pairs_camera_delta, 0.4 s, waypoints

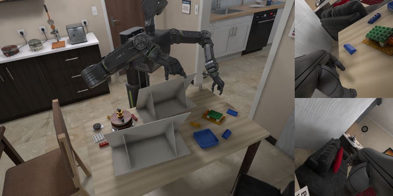R 121 -90 751, 36 86 37, 74 -1 -68, 55, tips 12 -7 104, 12 85 105, 5 36 62, -9 34 55, -18 33 50. L 505 -42 1273, -2 87 49, -62 -39 68, 30, tips 13 -10 105, 13 -69 105, 6 -37 62, -9 -34 55, -18 -33 50. Base. Camera 817, -8 -82 -57

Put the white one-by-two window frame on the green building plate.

R: position x=+0 y=-1 z=+0 rotation rx=+0.0 ry=+0.0 rz=+0.1 grip=-1 thumb thumb_x=+0 thumb_y=+0 thumb_z=+0 index index_x=+0 index_y=+0 index_z=+0 middle middle_x=+0 middle_y=+0 middle_z=+0 ring ring_x=+0 ring_y=+0 ring_z=+0 little little_x=+0 little_y=+0 little_z=-1 | L: position x=-52 y=-95 z=+144 rotation rx=-3.6 ry=+2.7 rz=+11.6 grip=+1 thumb thumb_x=+0 thumb_y=+1 thumb_z=+0 index index_x=+0 index_y=+0 index_z=+0 middle middle_x=-1 middle_y=+0 middle_z=+0 ring ring_x=+1 ring_y=+0 ring_z=+0 little little_x=+0 little_y=+1 little_z=+0 | base forward=+0 left=+0 turn_left=+0.0
